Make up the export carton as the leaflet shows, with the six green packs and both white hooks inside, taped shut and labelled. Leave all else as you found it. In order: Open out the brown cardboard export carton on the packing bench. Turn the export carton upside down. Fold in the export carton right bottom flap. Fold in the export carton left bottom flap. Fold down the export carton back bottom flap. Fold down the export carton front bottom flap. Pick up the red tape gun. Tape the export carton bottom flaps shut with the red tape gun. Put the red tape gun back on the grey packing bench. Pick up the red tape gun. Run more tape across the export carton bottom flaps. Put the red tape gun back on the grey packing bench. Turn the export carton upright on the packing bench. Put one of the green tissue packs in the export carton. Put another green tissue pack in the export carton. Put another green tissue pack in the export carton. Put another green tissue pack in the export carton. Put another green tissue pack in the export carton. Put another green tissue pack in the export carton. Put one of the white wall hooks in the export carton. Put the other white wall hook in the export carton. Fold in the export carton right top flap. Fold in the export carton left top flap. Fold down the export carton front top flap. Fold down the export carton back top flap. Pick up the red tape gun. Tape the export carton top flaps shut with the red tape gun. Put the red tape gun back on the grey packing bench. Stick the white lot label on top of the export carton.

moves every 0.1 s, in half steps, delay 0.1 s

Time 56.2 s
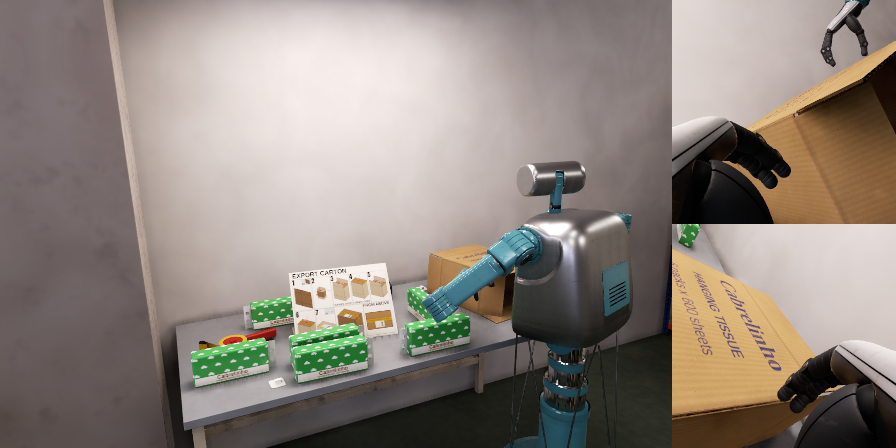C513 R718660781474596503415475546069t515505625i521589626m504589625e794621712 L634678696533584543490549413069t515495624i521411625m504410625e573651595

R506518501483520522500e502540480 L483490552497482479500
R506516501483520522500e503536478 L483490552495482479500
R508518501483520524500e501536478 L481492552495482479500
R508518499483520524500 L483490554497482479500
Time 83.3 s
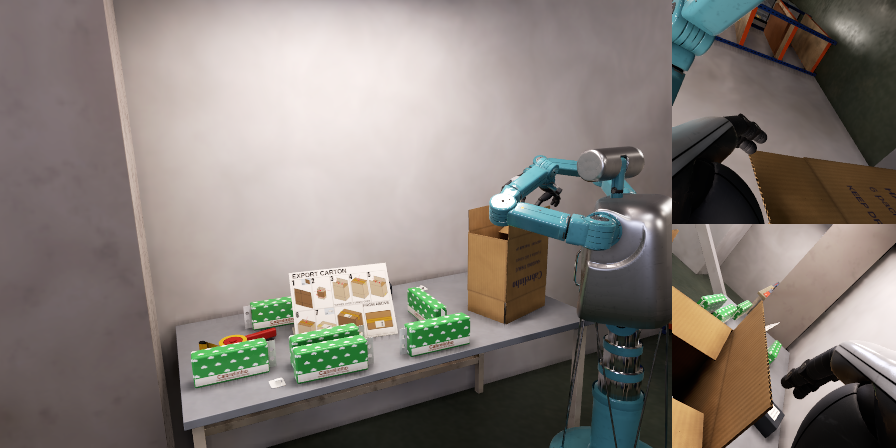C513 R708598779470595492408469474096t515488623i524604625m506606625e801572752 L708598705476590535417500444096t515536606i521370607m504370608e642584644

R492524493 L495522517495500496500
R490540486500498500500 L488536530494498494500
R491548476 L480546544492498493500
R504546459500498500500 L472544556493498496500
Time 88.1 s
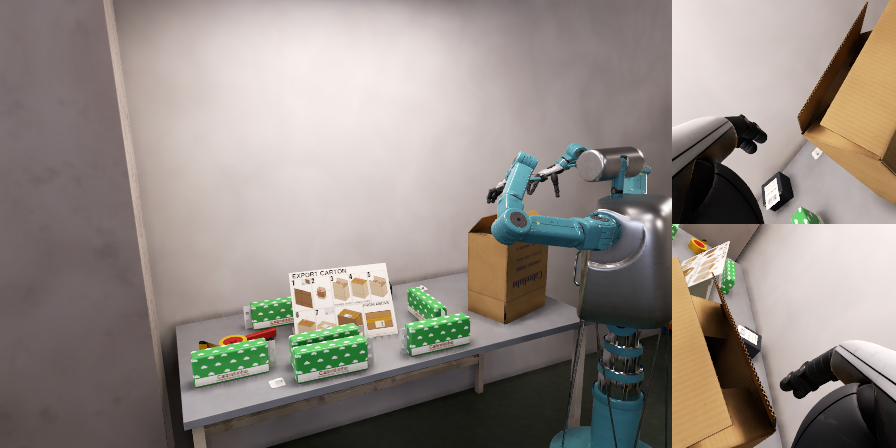C513 R729588747488599503406488533096t515488623i523601626m507606626e826568740 L649588664493599510522511403096t515536607i521370607m504369608e626586587

R501492477499514496500 L465490464498470493500
R501494484499512496500 L475492473499478496500
R501496490501508498500 L485494483499486496500
R499498496 L492498493
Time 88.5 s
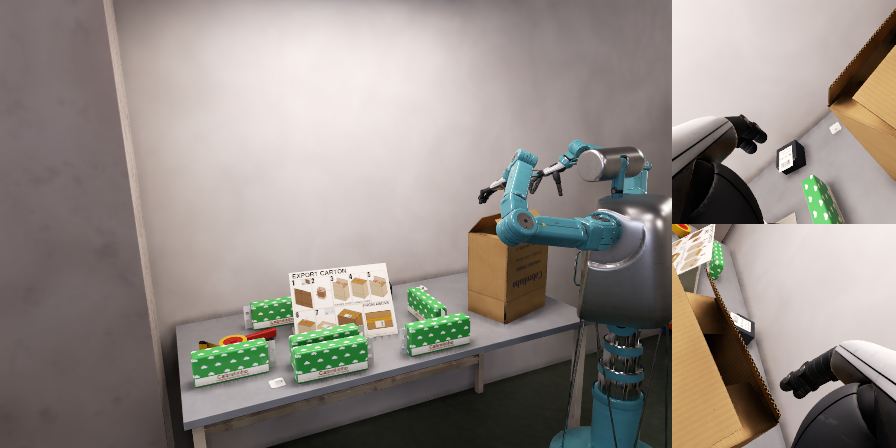C513 R729586743492600504410491542096t515488623i523601626m507606626e824563738 L643586657496600508540509409096t515536607i521370607m504369608e628586581

L498500499500498500500
hold
L500500500
E504498
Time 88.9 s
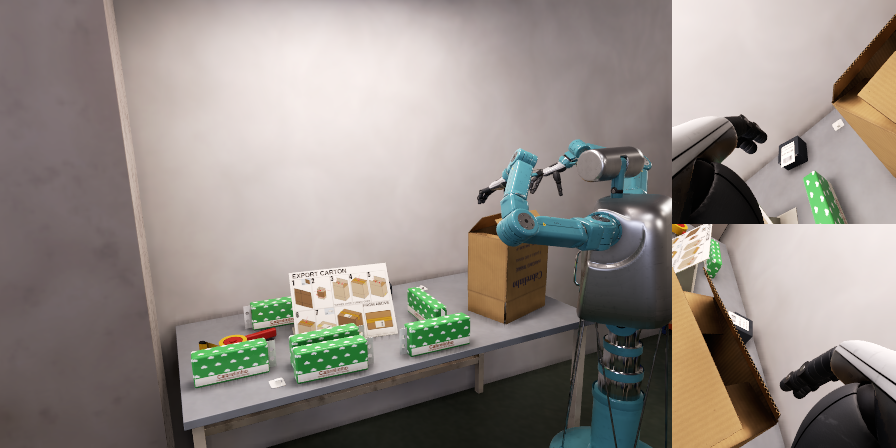C513 R729586742492600504410491543096t515488623i523601626m507606626e824563738 L642586656497600508542509410096t515536607i521370607m504369608e628586580

E520492
E548482
E580470
E610459
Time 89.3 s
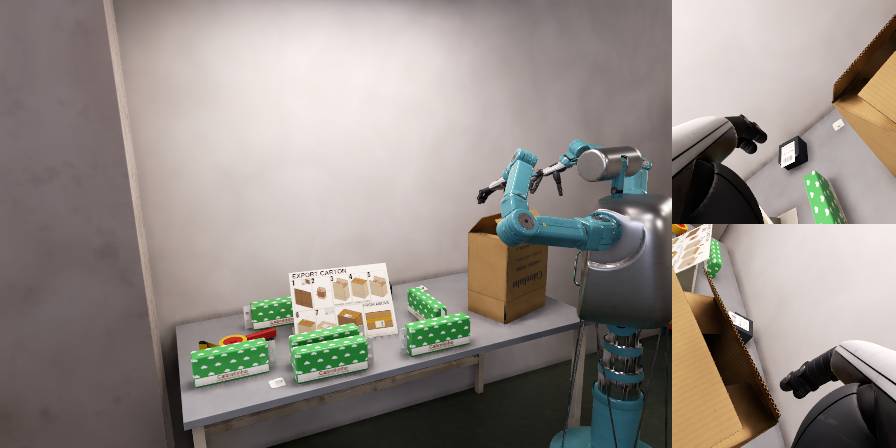C513 R729586742492600504410491543096t515488623i523601626m507606626e824563738 L642586656496600508542509410096t515536607i521370607m504369608e628586580

E632451
E644446
E644446
E632451
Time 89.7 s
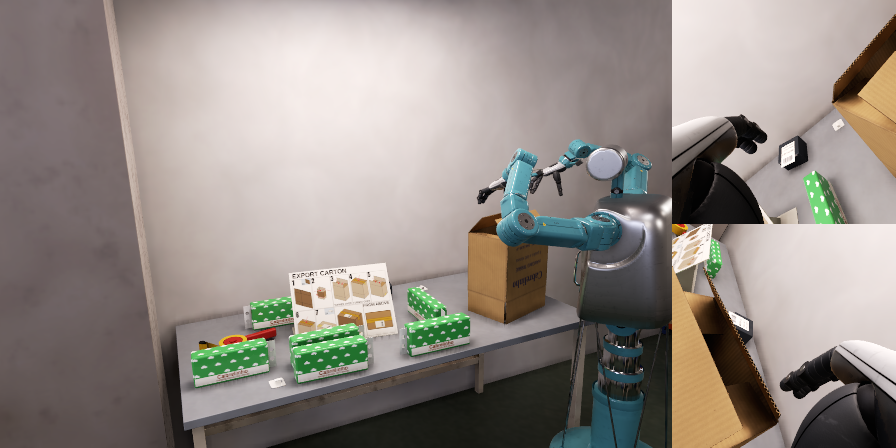C513 R729586742492600504410491543096t515488623i523601626m507606626e824563738 L642586656496600508542509410096t515536607i521370607m504369608e628586580

E610459
E578471
E544484
hold
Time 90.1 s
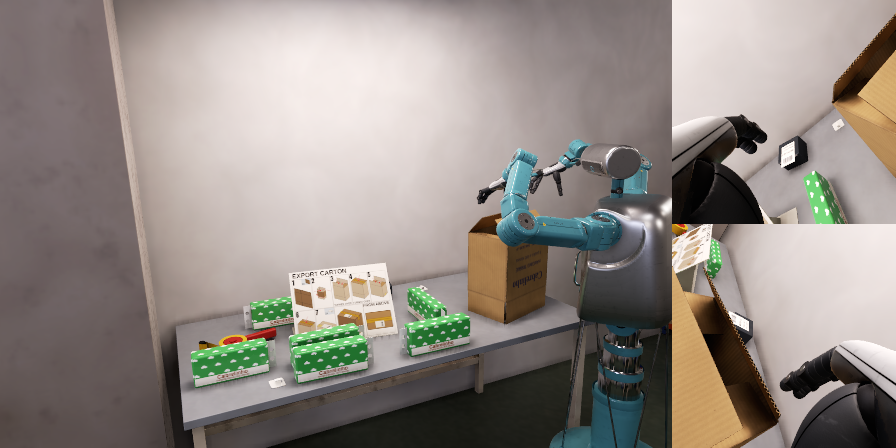C513 R729586742492600504410491543096t515488623i523601626m507606626e824563738 L642586656496600508542509410096t515536607i521370607m504369608e628586580

hold
hold
hold
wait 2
B501501500
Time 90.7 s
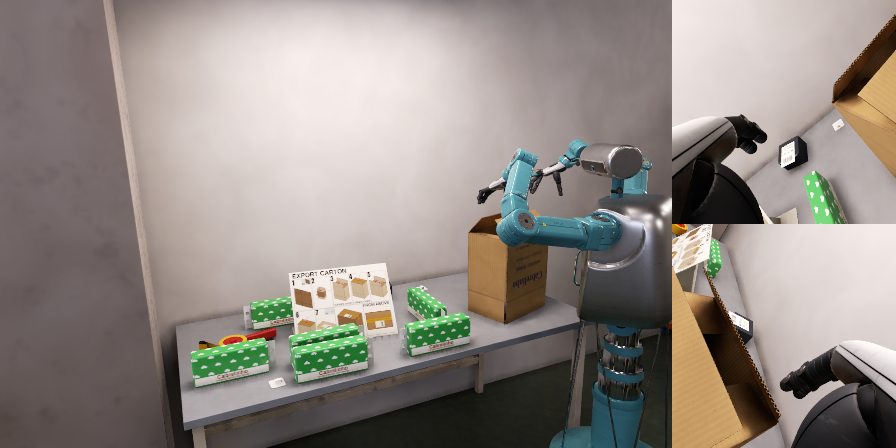C513 R729586742492600504410491543096t515488623i523601626m507606626e824563738 L642586656496600508542509410096t515536607i521370607m504369608e628586580

B503505501
B506512502
B510520503
B514528505
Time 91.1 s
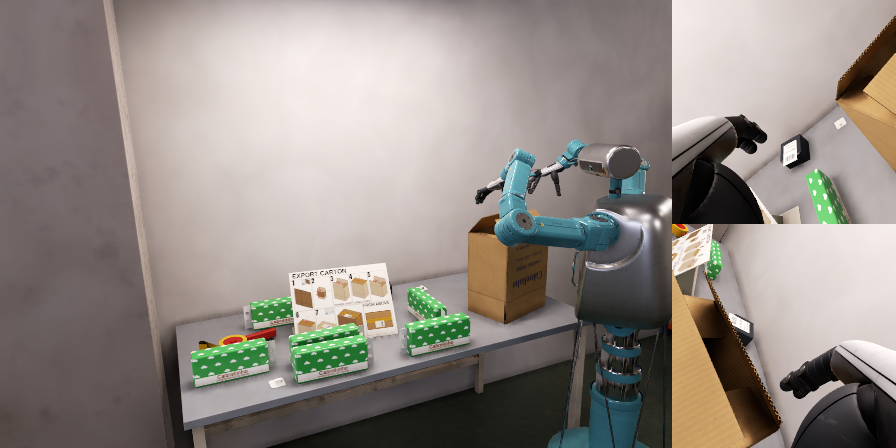C513 R725586741491600504410491542096t515488623i523601626m507606626e821563737 L639586655496600508542509410096t515536607i521370607m504369608e625586579

B517535506
B520541507
B523546507
B525551508
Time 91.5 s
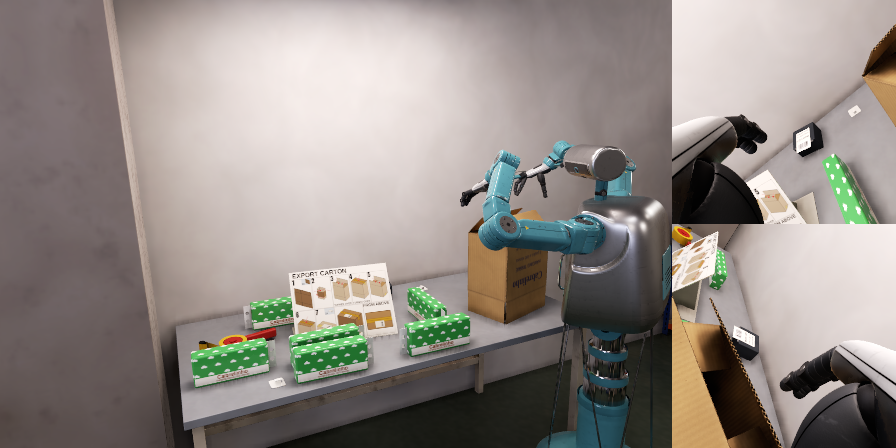C513 R706586735491600504409491540096t515488623i523601626m507606626e804563733 L621586646496600508544509411096t515536607i521370607m504369608e611586571

B527555509
B528558510
B529560510
B530561510
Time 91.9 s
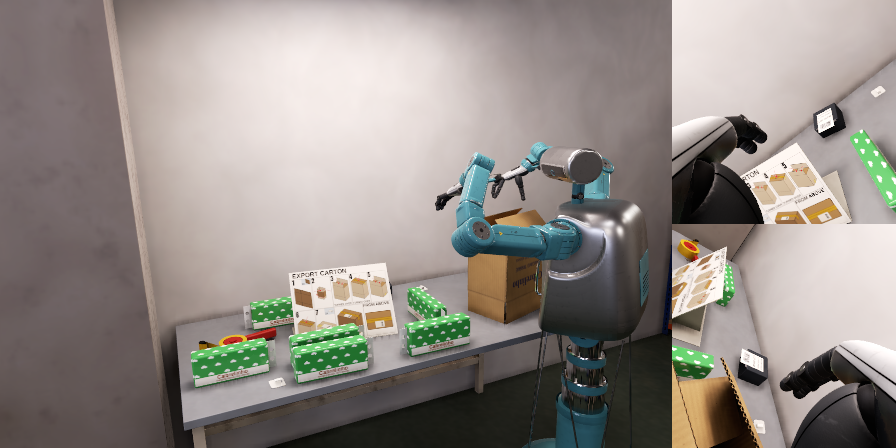C513 R676586724491600504408491538096t515488623i523601626m507606626e775563725 L594586633496600508547509412096t515536607i521370607m504369608e587586558

B530561510
R500500500 B530560510
B529558510
B527555510
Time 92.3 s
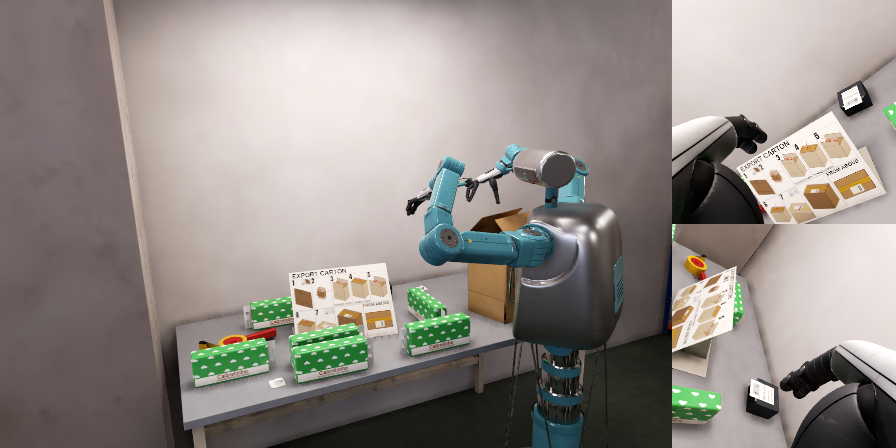C513 R644586712491600503407491535096t515488623i523601626m507606626e744563716 L565586618496600508549509413096t515536607i521370607m504369608e560586543

B525552509
B523548508
B521542507
B518536506
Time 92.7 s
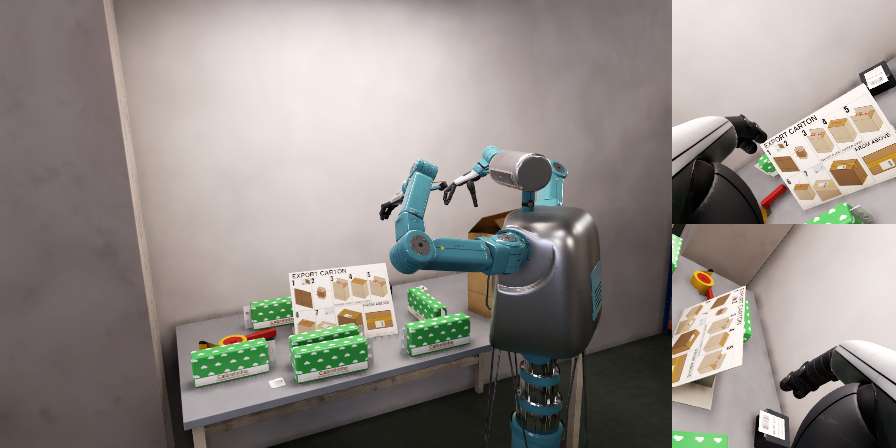C513 R618586700491600503406491532096t515488623i523601626m507606626e716563707 L541586605496600508552509415096t515536607i521370607m504369608e538586529

B515529505
B511522504
B507515502
B504508501
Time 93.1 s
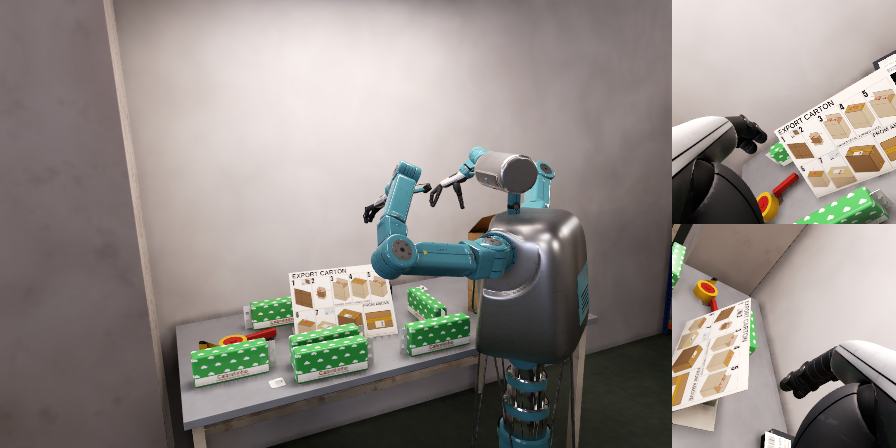C513 R604586694491600503405491531096t515488623i523601626m507606626e701563702 L529586598496600508553509416096t515536607i521370607m504369608e525586521

B503504501
B505507501
B509514502
B514522503
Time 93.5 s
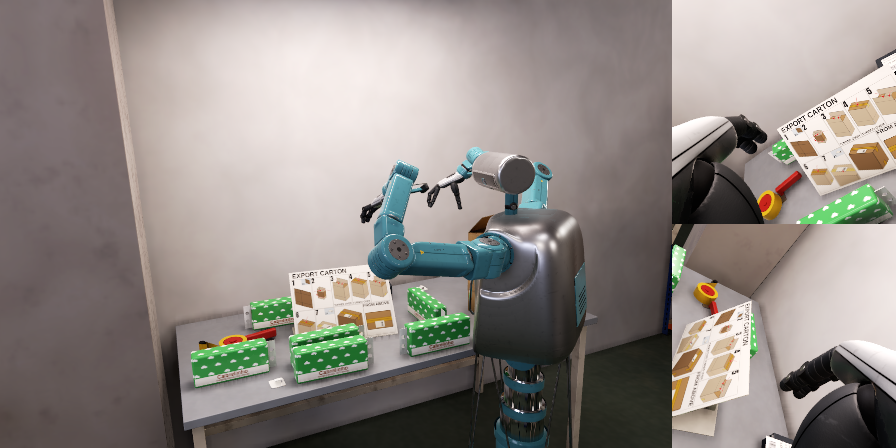C513 R602586693491600503405491531096t515488623i523601626m507606626e697563700 L527586597495600507553509416096t515536607i521370607m504369608e522586519

R494500496500500498500 B519529504
B523535505
B526540506
B529544507
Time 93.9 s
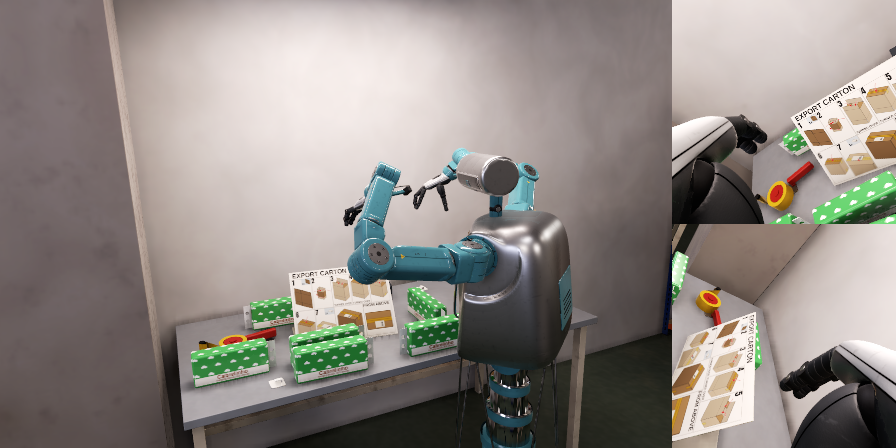C513 R585586687492600503405491529096t515488623i523601626m507606626e682562696 L511586589495600507554509416096t515536607i521370607m504369608e509586513

B532549508
B534552508
B536555508
B537557509
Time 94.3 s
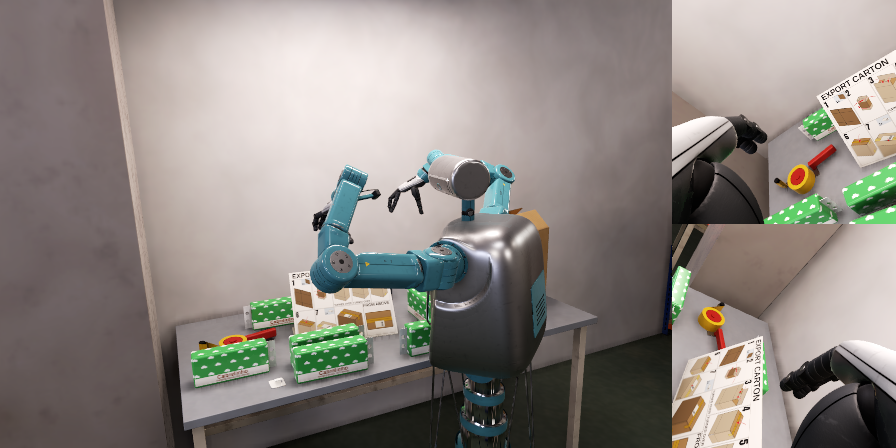C513 R557586677492600503404491527096t515488623i523601626m507606626e655562689 L485586577495600507556509418096t515536607i521370607m504369608e487586501

B537557509
B537557509
B536556508
B535554508
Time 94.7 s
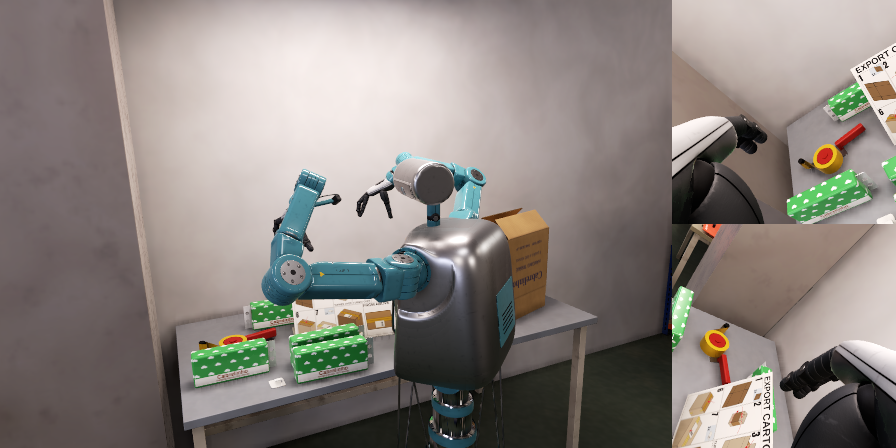C513 R525586664492600502403491524096t515488623i523601626m507606626e623562679 L457586563495600507559509419096t515536607i521370607m504369608e460586487

B534551508
B531548507
B528544507
B525539506
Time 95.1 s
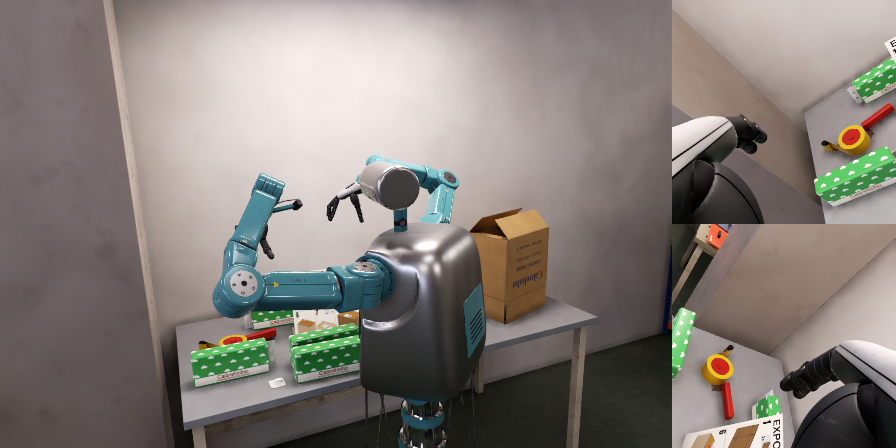C513 R498586652492600502403491522096t515488623i523601626m507606626e595562669 L432586549495600507560509421096t515536607i521370607m504369608e437586473

B522533505
R502500502 B518527504
B513520503
B509513502
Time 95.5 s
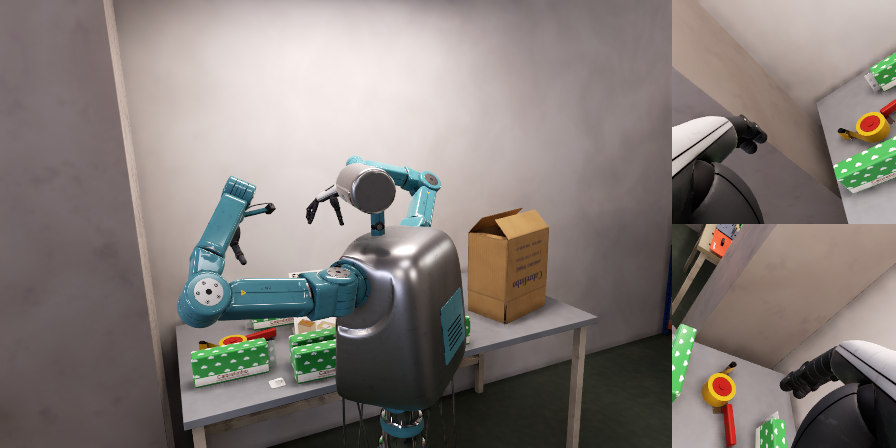C513 R481586645492600502403492521096t515488623i523601626m507606626e576562662 L416586541495600507562509422096t515536607i521370607m504369608e421586464

B504506501
B503503501
B506507501
B511514502
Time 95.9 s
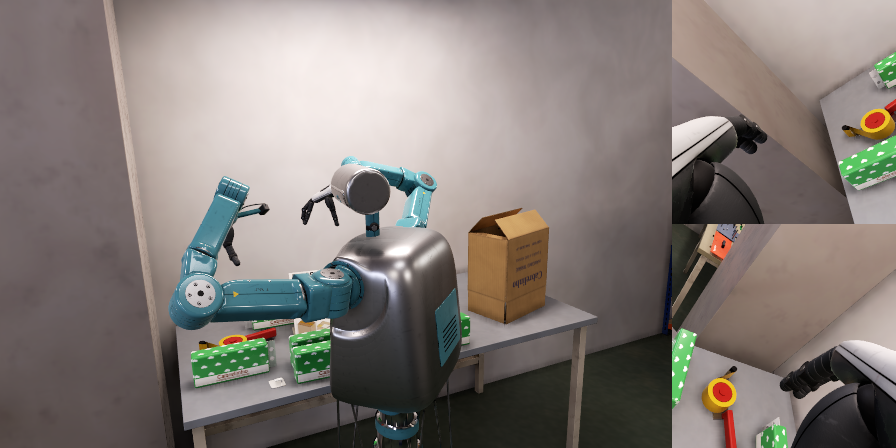C513 R478586643491600502402491520096t515488623i523601626m507606626e571562661 L414586539495600507562509422096t515536607i521370607m504369608e417586462

B517521504
B523528505
B527534506
B531538506
